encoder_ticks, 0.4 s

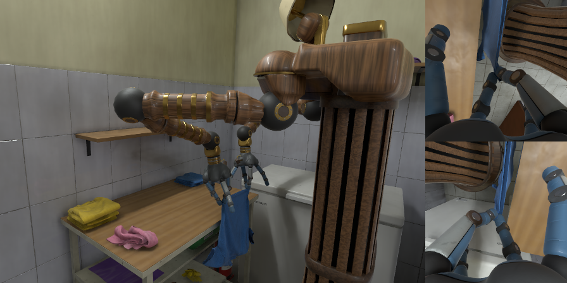R joints 52 95 -119 139 81 -63 125, 379 -171 128, -17 9 -98, 75 -63 -19, 0, tips 0 -10 181, 116 0 177, 0 8 183, -116 0 177. L joints 41 93 -117 138 82 -63 152, 374 94 131, -18 -9 -98, -54 -82 17, 0, tips 0 11 182, 116 0 177, 1 -7 183, -116 0 177. Torso joints 381. Base. Camera -207 993 592, 57 -80 -17, -81 -58 3
2640,3130,693,3634,2973,1334,3470,0,0,-10,181,116,0,177,0,8,183,-116,0,177,2510,3107,717,3614,2975,1328,3775,0,0,11,182,116,0,177,1,-7,183,-116,0,177,381,0,0,2048

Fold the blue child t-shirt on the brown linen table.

2624,3119,682,3603,2960,1332,3462,0,0,3,174,116,0,176,0,-12,173,-116,0,176,2498,3103,703,3582,2969,1334,3759,0,0,-4,174,116,0,177,0,12,173,-116,0,177,380,0,0,2048
